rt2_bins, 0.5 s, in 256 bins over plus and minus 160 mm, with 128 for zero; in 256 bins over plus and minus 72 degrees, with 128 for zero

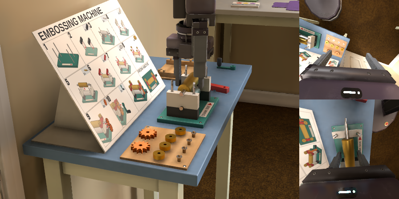R 440 116 83, 0 0 -100, -96 30 0, 50. L 433 421 242, 0 0 -100, 0 100 0, 110. Base. Camera 470 1179 484, 6 -92 -39, -100 -6 -2

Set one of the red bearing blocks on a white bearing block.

0 128 128 155 128 128 128 47 128 128 128 128 128 128 0 128 128 128
